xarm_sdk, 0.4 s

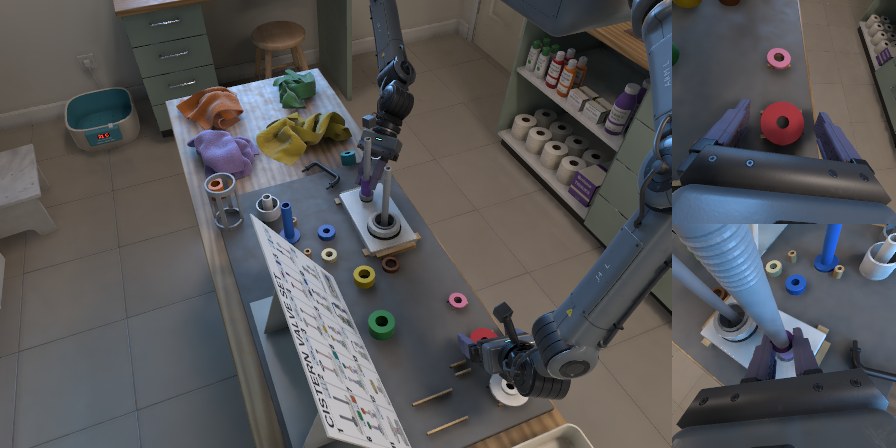R 371 -53 865, 56 47 -68, 64 -77 0, 26. L 306 406 816, -13 -72 -68, -98 18 0, 87. Base. Camera 741 789 1697, -22 -65 -73, -94 35 -2
right.set_servo_cartesian([370.6, -52.8, 864.5, -179.9, -47.3, 40.0])
right.set_gripper_position(232)
left.set_servo_cartesian([305.9, 406.2, 816.5, 179.9, -46.8, -100.1])
left.set_gripper_position(788)
base.move(0.0, 0.0, 0.0)

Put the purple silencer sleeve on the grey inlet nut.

right.set_servo_cartesian([370.2, -53.1, 864.0, -179.9, -46.8, 40.0])
right.set_gripper_position(692)
left.set_servo_cartesian([305.9, 406.1, 816.5, 179.9, -46.7, -100.1])
left.set_gripper_position(435)
base.move(0.1, -0.1, 0.0)
